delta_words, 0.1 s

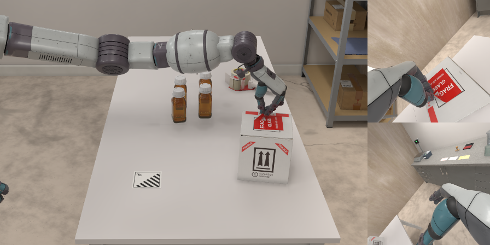R -377 540 791, 60 53 60, 52 31 -80, 119, tips 21 -14 152, 30 130 154, 6 130 155. L 288 832 1555, -9 98 20, -98 -12 14, 0, tips 25 -49 153, 28 -64 155, 6 -64 153. Camera 1051, 0 49 87, 100 0 0

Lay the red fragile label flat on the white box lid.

R right 0t500500500 L left 2t499500500i502500500m499500500
